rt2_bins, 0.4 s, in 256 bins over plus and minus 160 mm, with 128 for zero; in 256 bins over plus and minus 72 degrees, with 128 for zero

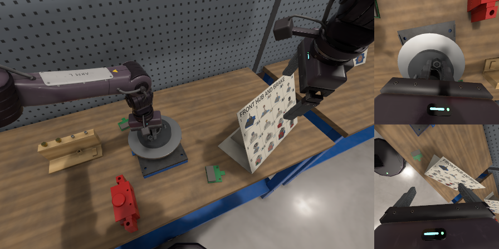R 444 -235 454, 29 0 -96, 94 -19 28, 110. L 542 147 143, 0 0 -100, -16 99 0, 25. Base. Head 0 50. Camera 133 -1 716, 63 0 -77, 0 -100 0

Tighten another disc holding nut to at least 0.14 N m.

0 128 128 128 128 128 128 0 128 128 128 128 128 126 255 128 128 128 128 128
